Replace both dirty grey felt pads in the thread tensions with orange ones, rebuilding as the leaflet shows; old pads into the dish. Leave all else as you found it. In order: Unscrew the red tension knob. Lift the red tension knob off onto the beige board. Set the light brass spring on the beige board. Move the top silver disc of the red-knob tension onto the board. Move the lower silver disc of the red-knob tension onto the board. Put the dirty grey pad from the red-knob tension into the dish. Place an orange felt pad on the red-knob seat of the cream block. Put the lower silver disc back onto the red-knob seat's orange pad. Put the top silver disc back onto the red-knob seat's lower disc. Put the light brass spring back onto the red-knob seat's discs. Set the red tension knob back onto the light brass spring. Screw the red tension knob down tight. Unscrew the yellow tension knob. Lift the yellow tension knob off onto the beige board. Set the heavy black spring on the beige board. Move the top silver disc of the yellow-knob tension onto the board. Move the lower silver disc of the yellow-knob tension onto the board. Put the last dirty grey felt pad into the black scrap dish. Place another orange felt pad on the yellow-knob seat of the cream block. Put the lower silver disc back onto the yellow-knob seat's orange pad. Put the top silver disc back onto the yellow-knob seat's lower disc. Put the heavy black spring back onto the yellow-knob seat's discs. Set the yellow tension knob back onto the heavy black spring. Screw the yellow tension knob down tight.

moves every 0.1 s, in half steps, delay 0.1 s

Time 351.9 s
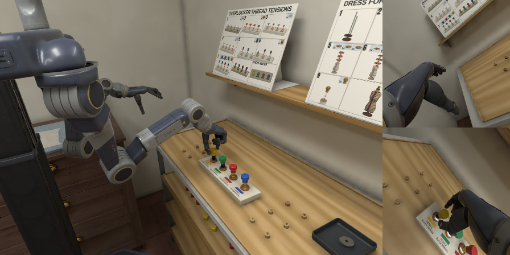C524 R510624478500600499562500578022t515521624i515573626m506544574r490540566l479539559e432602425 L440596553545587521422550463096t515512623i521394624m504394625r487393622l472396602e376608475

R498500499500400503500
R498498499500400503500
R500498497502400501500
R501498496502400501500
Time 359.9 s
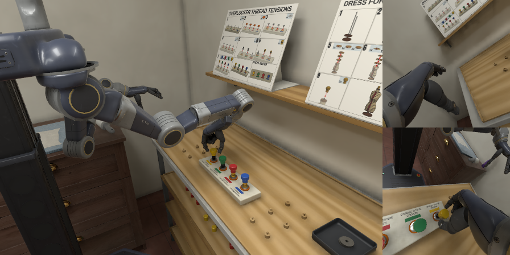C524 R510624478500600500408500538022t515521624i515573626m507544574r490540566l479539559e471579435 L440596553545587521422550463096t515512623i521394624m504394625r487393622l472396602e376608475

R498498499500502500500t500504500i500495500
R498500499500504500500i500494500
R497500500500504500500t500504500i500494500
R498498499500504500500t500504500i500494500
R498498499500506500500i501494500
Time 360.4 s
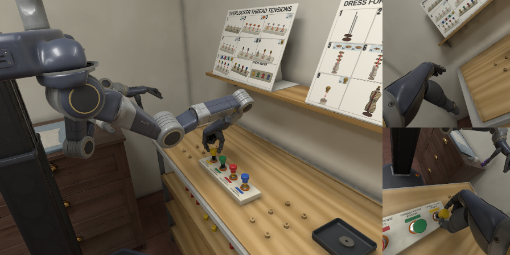C524 R510625478500600500408500540016t515525624i515568626m507544574r490540566l479539559e471579435 L440596553545587521422550463096t515512623i521394624m504394625r487393622l472396602e376608475

Rt500504500i500499499
R500500497501504498500t500503499i501495498
R500500497501506498500t500510498i501489497m500500498r500500498l500500498
R497498497500516500500t501515496i502482495m500500497r500500497
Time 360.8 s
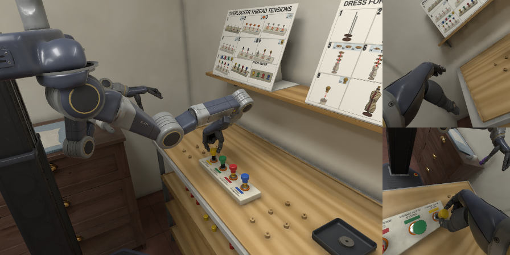C524 R510624478500600500410500543014t515527624i515567625m507544574r490540566l479539559e470580435 L440596553545587521422550463096t515512623i521394624m504394625r487393622l472396602e376608475

R498498499500530500500t502516496i503482495m500500497l501500497
R500498497500554500500t503517495i503482494m500500497r500500497
R500498497500578500500m500500497r500500497l501501497
R498500499500594500500m500500497e426548494
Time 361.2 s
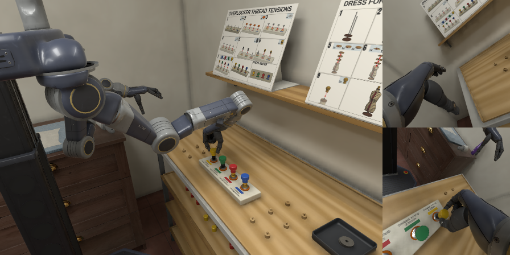C524 R510624479500600500429500570012t514528624i516565625m507544570r490540562l479539556e462588433 L440596553545587521422550463096t515512623i521394624m504394625r487393622l472396602e376608475

R498500499500602500500m500500497r500500497l500500498
R497498497500606500500m500500497l500500498
R497498497500608500500i503483495m500500497r500501497l500500498
R498500499500608500500e414534474
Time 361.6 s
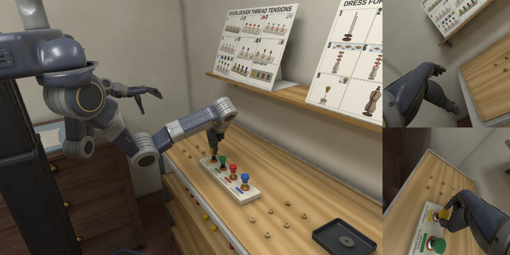C524 R510625479500600500490500599012t514527624i515564625m507544567r491540559l479540554e447596431 L440596553545587521422550463096t515512623i521394624m504394625r487393622l472396602e376608475

R497500497500608500500m500500497l500501498
R497500497498606499500
R497500500498604499500t505516496m500501498r499501499e447504497
R497500500500604500500
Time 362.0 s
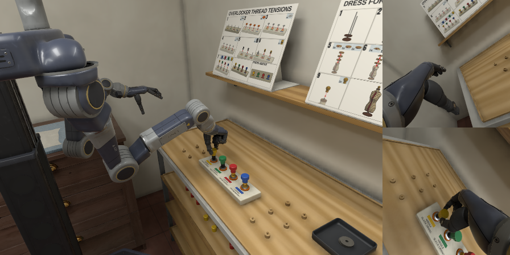C524 R510625478500600500573500568012t514528624i516565626m507544563r491541557l479541551e428602425 L440596553545587521422550463096t515512623i521394624m504394625r487393622l472396602e376608475

R497500500500606500500r499501499l500501499
R497500500497608500500
R496500502497608500500
R496500502497608500500
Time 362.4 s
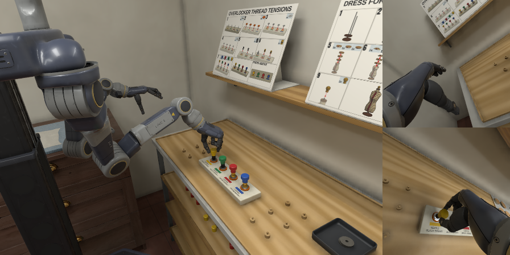C524 R510624478500600501600500503012t516527624i516564626m507545562r490542556l478541551e424598432 L440596553545587521422550463096t515512623i521394624m504394625r487393622l472396602e376608475

R497500503499608502500
R499500502499608502500
R499500502499608502500
R499500502499608502500e587408559
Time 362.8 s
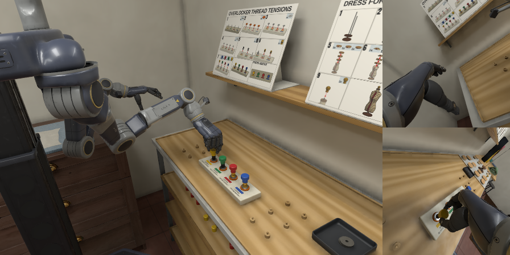C524 R510625478501600501562501421012t515528624i516565626m507545562r490542556l478542551e434581451 L440596553545587521422550463096t515512623i521394624m504394625r487393622l472396602e376608475

R499500502499606502500
R500498500499590502500
R500498500500568503500
R500498500500540503500
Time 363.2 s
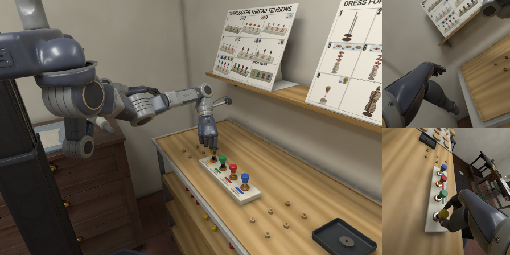C524 R510625478501600500499500400012t515528624i516565626m507545562r490542556l478542551e449567456 L440596553545587521422550463096t515512623i521394624m504394625r487393622l472396602e376608475

hold
hold
Rt505516495r500501500
Rt504513497i501486496
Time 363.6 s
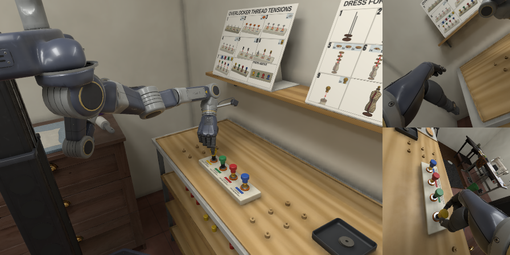C524 R509624478500600500481500402012t515528624i516565626m507545562r490542556l478542551e456563456 L440596553545587521422550463096t515512623i521394624m504394625r487393622l472396602e376608475

Rt501505499i500494499
R501500498502496501500t499499500i500501500r500499500
R501500498502494501500t499498500i501502500
R498498499500488500500t500497500i501503500
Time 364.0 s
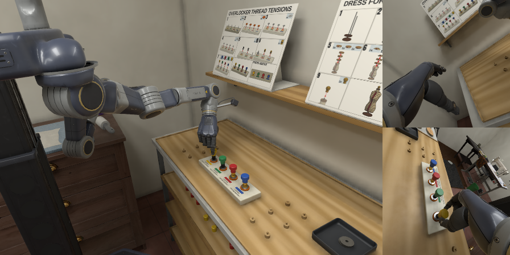C524 R510625478500600500482500402013t515527624i515566626m507545562r490542556l478542550e456563456 L440596553545587521422550463096t515512623i521394624m504394625r487393622l472396602e376608475

R498498499500456500500t500496500i501503500
R500498497500420500500t500495500i500506499m500499505r500498502l500500503e411558500
R497498497500404500500i499504499m500498507r500499506l500499503
R497498497500400500500m500499508r500499505l501498506
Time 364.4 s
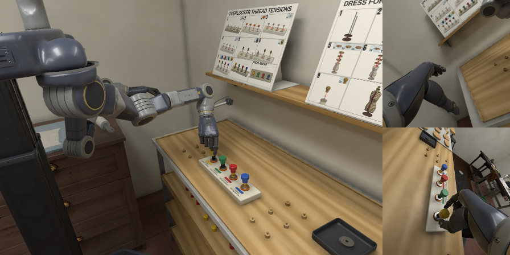C524 R510625479500600501515501401020t515523624i516571626m507545563r490541556l478542551e445570456 L440596553545587521422550463096t515512623i521394624m504394625r487393622l472396602e376608475

R500498497498398499500i499500500m499500506r500500504l500499503
R500498497498400499500m499500505r500500502l501498503
R500498497500400500500r500500502l501499503e450562438
R500498497501400498500m500500502r500500502
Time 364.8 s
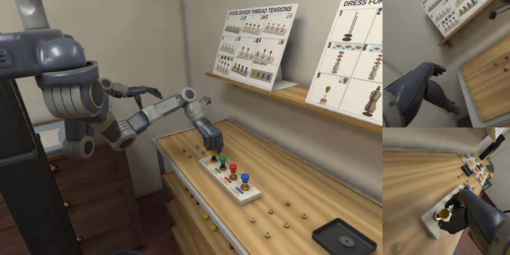C524 R510625479499600500585501448022t515521624i515573625m506543573r490540562l478539556e425590442 L440596553545587521422550463096t515512623i521394624m504394625r487393622l472396602e376608475

R500498497501400498500r500500502
R498498496500400500500r500500502l500500501
R498500496500400500500r500500502l500500501
R500500497500400500500
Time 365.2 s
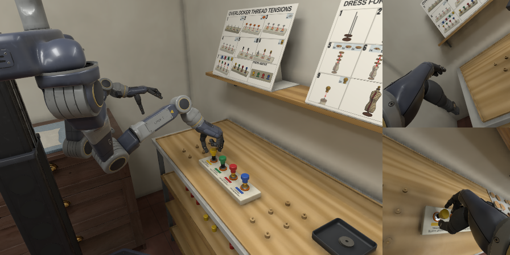C524 R509624479500600500599500513022t515521624i515573625m506543574r490540565l479539559e423598431 L440596553545587521422550463096t515512623i521394624m504394625r487393622l472396602e376608476

R500500497502400501500
R500500497502400501500e544500501
R500500497502400501500
R498500499502400501500
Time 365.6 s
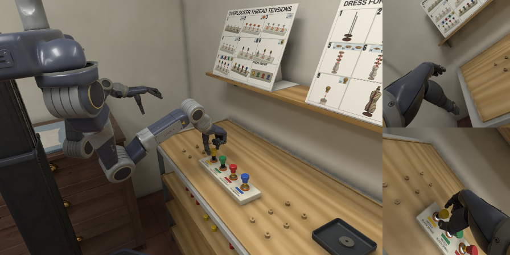C524 R510624478501600499563500578022t515521624i515573625m506543574r490540566l479539559e431601426 L440596553545587521422550463096t515512623i521394624m504394625r487393622l472396602e376608476

R500500497502400501500
R500500497500398503500e583462532
R500498497500398503500
R500496497500400500500
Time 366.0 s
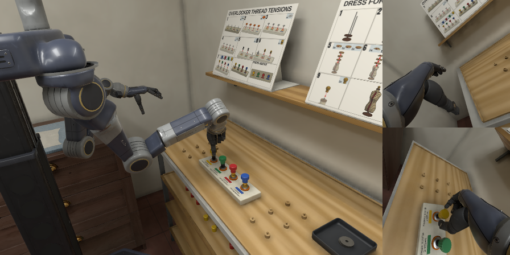C524 R510625479501600500481500598022t515521624i515573625m506543574r490540566l479539559e451594433 L440596553545587521422550463096t515512623i521394624m504394625r487393622l472396602e376608476

R500498497500400500500
R500498497499402502500
R500498497500416500500
R498498496502436501500
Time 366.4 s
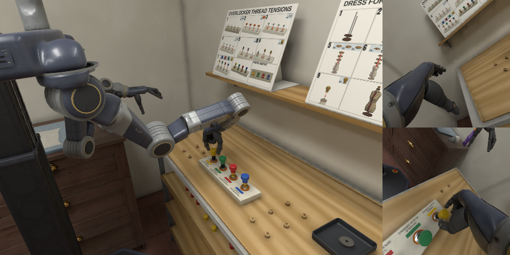C524 R510625479500600500424500565022t515521624i515573625m506543574r490540566l479539559e465585434 L440596553545587521422550463096t515512623i521394624m504394625r487393622l472396602e376608476

R498498496502464501500
R500498497500488500500
hold
R498498499
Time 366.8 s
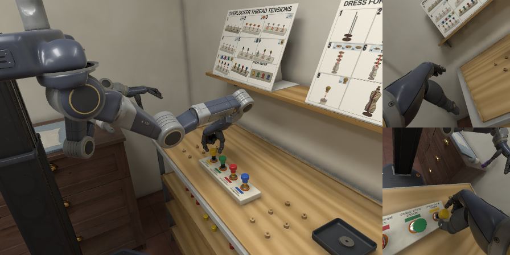C524 R510625478500600500407500538022t515521624i515573625m506543574r490540566l479539559e471579435 L440596553545587521422550463096t515512623i521394624m504394625r487393622l472396602e376608475

Rt500503500i500497500
R498498499500502500500t500504500i500495500
R498500499500504500500t500504500
R498500499500506500500t500504500i500495500
Rt500504500i500495500
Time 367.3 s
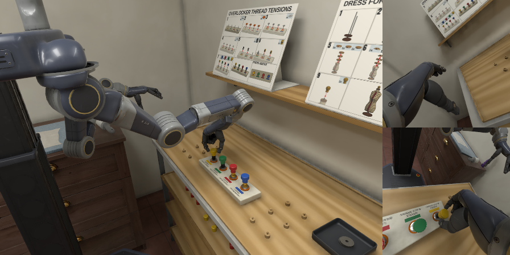C524 R510625478500600500408500540016t515525624i515569625m506543574r490540566l479539559e471579435 L440596553545587521422550463096t515512623i521394624m504394625r487393622l472396602e376608476

R498498499501504498500i500495500
R498498499501506498500t500501500i500498500
R498498499500506500500t500507498i501492498m500500499r500501499l500501499
R498500499500506500500t501514496i502486495m500500497r500500497l501500497
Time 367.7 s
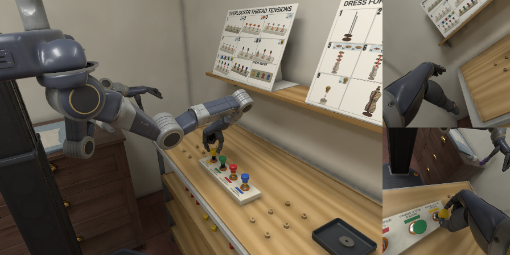C524 R510625479500600500410500543014t515526624i515567626m506543574r490540566l479539559e470580435 L440596553545587521422550463096t515512623i521394624m504394625r487393622l472396602e376608476

R500500497500514500500t501517495i502484494e489504504
R498498496500528500500t501517495i502484495m500500497r500500497l501500497
R498498499500552500500m500500497r500500497l500500497
R498498499500574500500t503516496m500500497r500500497
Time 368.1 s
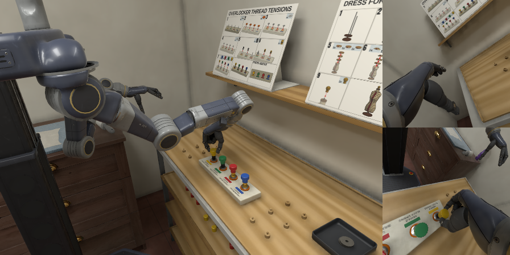C524 R510625478500600500419500558011t514528624i516565625m506543571r490540562l479539556e465584435 L440596553545587521422550463096t515512623i521394624m504394625r487393622l472396602e376608475

R498498499500592500500m500500497r500500497l500500498
R498498499500602500500m500500497r500501497l500501498
R498498499500606500500e410546485
R498500499500608500500t503517495m500500497r500501498l500501498
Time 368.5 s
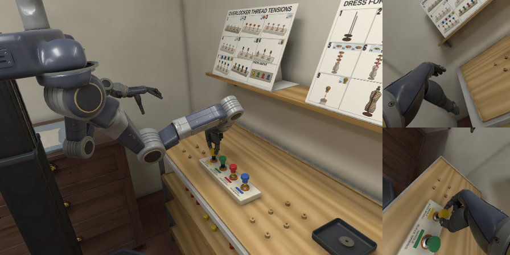C524 R510625478500600500468500595012t514528624i516565625m506543567r490540559l479539554e453593432 L440596553545587521422550463096t515512623i521394624m504394625r487393622l472396602e376608475

R498500499500608500500
R497498497500608500500e423526473
R498498499498606499500t504517495m500501498r499501499l500501499
R498500499498604499500
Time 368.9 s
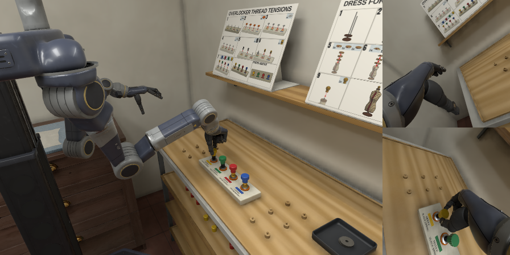C524 R510625478499600500557500582011t514528624i515565625m506543564r490541557l478540552e431601426 L440596553545587521422550463096t515512623i521394624m504394625r487393622l472396602e376608476

R497500500498604499500
R497500500500606500500m500501499r500501499e465478538
R497500500500608500500
R497500500497608500500
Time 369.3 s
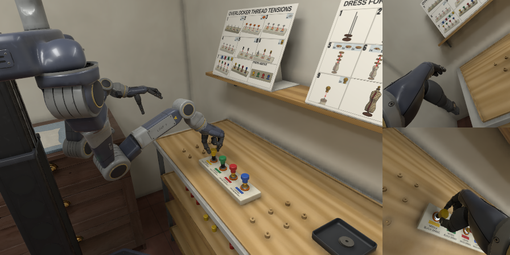C524 R510625478499600501599500516012t515528624i515565625m506545563r490542556l478541551e423598432 L440596553545587521422550463096t515512623i521394624m504394625r487393622l472396602e376608476

R499500502497608500500
R499500502497608500500
R498500499499608502500
R498500499499608502500
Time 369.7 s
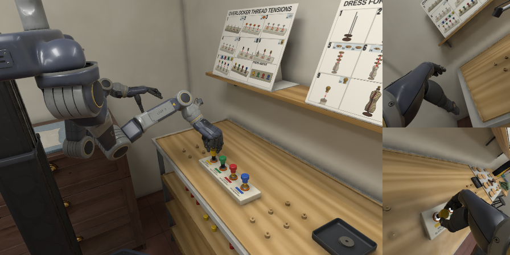C524 R510625478500600501584500446012t515528624i515565625m506545562r490542556l478541551e426589444 L440596553545587521422550463096t515512623i521394624m504394625r487393622l472396602e376608476

R500500500497608503500
R500500500497608503500
R498498499499594502500
R498498499500572503500
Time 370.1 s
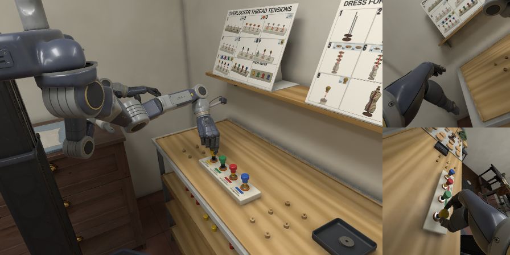C524 R510625478501600500517500401012t515529624i515566625m506545562r490542556l478541551e444571456 L440596553545587521422550463096t515512623i521394624m504394625r487393622l472396602e376608475

R498496499500542503500
R500496497502516501500
hold
hold
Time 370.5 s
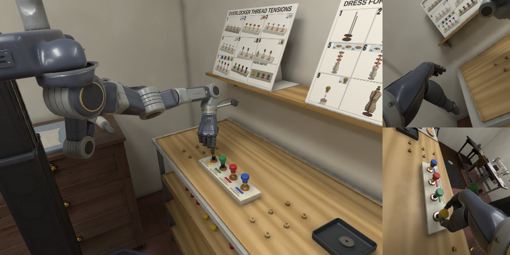C524 R510625478500600500481500402012t515528624i515566625m506545562r490542556l478541551e456563456 L440596553545587521422550463096t515512623i521394624m504394625r487393622l472396602e376608475

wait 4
R500498497
hold
hold
R500498497500498500500t502510498i501490498
R500498497500496500500t500502500i500498500
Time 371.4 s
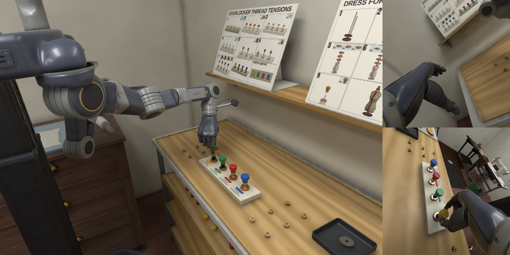C524 R510625478500600500482500402012t515528624i515566625m506545562r490542556l478541551e456563456 L440596553545587521422550463096t515512623i521394624m504394625r487393622l472396602e376608476

R500498497500496500500t500499500i500501500
R500500497500488500500t500498500i500502500
R500502497500452500500t500497500i500503500e441530504
R498500496500412500500t500495500i500504500m500499502r500499501l500499501
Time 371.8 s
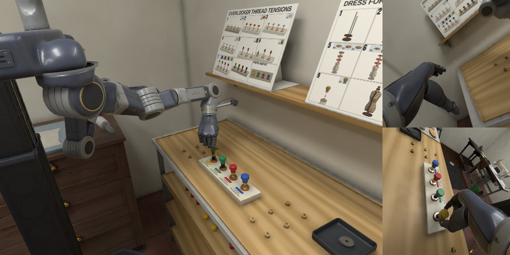C524 R510625478500600500487500401015t515527624i515568626m506545562r490542556l478541551e455564456 L440596553545587521422550463096t515512623i521394624m504394625r487393622l472396602e376608475

R495498496500396500500m500499506r500497503l501498503
R497498497501392498500r500498506l501498505
R500500497501390498500i500501500m500500506e418578445
R500498497498392499500m500500506r500500503
